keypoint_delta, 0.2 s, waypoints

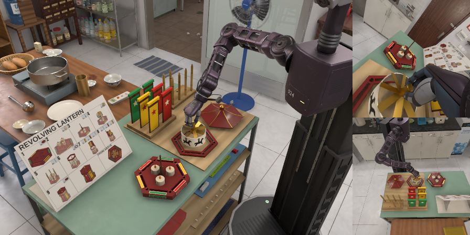R 72 920 1115, 0 100 0, -79 0 -62, 7, tips 12 29 104, 21 52 106, 5 46 104, -8 34 48, -18 34 44. Base. Camera 1049, 0 62 78, 100 0 0

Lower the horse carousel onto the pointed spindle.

R478465466495500496507500505t503521491i497484494m499493496r500501499l500500500 B500500500
